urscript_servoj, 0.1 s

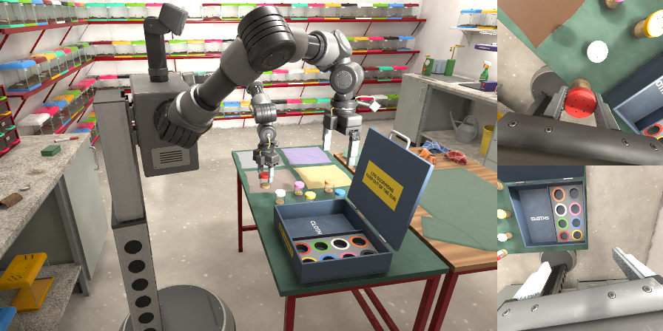R joints -28 138 28 101 -71 38 131, 474 -448 440, 0 0 -100, 0 -100 0, 110. L joints 101 -4 -120 100 -58 6 -142, 447 4 152, 0 0 -100, 41 -91 0, 45. Torso joints 797. Base. Camera -49 -1174 799, 30 86 -42, 94 -34 0
servoj([-0.4853, 2.4069, 0.4938, 1.7568, -1.2479, 0.6701, 2.2815]) # right
rq_move(0) # right
servoj([1.7646, -0.0779, -2.1020, 1.7485, -1.0058, 0.0968, -2.4859]) # left
rq_move(151) # left
set_torso([0.797])
set_base([0.000, 0.000, 0.0000])

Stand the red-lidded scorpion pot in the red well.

servoj([-0.4810, 2.4009, 0.4891, 1.7576, -1.2494, 0.6685, 2.2755]) # right
servoj([1.7664, -0.0826, -2.1003, 1.7458, -1.0082, 0.0999, -2.4836]) # left
rq_move(174) # left
set_base([0.000, 0.000, -0.0567])
